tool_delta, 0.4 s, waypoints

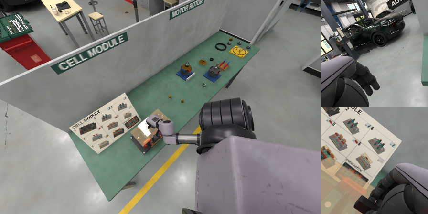R -72 822 342, -15 98 12, -69 -19 70, 8, tips 14 35 124, 21 58 126, 5 58 125, -12 42 56, -28 40 51. L -121 730 -325, -27 94 19, 95 29 -9, 42, tips 15 -18 124, 23 -75 125, 5 -75 125, -13 -76 122, -34 -76 109. Base. Camera 1787, 0 86 52, 100 0 0

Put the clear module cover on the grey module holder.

R499498511500500500492t504524490i499484493m500490495r500500500l500500500 L500500500500500500501t500500500i500500500m500501500r500500500l500500500
